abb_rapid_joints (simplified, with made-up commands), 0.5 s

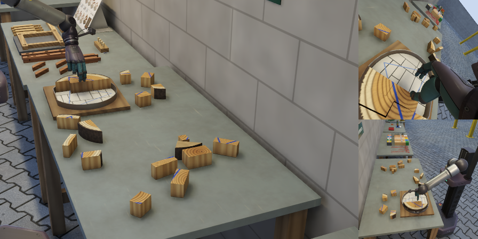R joints -62 63 -49 84 13 69 116, 503 164 105, 0 0 -100, -14 -99 0, 44, tips 15 17 124, 24 76 126, 6 76 125, -10 40 66, -21 39 59. Torso joints 770. Base. Camera -195 -1810 892, 47 77 -44, 86 -52 1
MoveAbsJ [-62.0,63.5,-48.9,83.7,13.4,68.8,116.1], v10, fine, tool0;
g_MoveTo 43.9;
Set_thumb [15.3,17.3,124.3];
Set_index [23.6,76.0,125.6];
Set_middle [6.1,76.4,125.4];
Set_ring [-9.9,40.4,66.1];
Set_little [-21.1,39.3,59.3];
Set_torso [769.8];
Set_base [0.0,0.0,0.0];

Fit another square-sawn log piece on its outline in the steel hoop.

MoveAbsJ [-62.1,63.8,-48.8,83.1,13.4,69.1,116.3], v200, fine, tool0;
g_MoveTo 43.7;
Set_thumb [15.1,17.1,124.3];
Set_index [24.2,76.4,125.6];
Set_middle [6.0,76.0,125.4];
Set_ring [-10.0,40.1,65.6];
Set_little [-21.4,39.3,58.6];
Set_base [-7.2,-133.2,5.2];
